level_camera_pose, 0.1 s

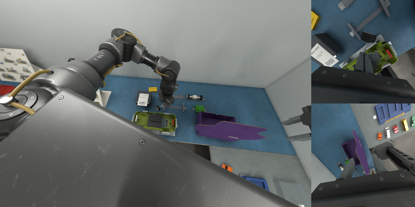R 509 397 104, 0 100 1, -30 0 -95, 52. L 65 634 349, 0 100 0, 53 0 -85, 2. Base. Camera 1616, 0 87 49, 100 0 0
R627599276500600501470500405052 L516659337500600500553500415002 B500500500

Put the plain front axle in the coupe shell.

L516659337500600500553500415000 B500500567
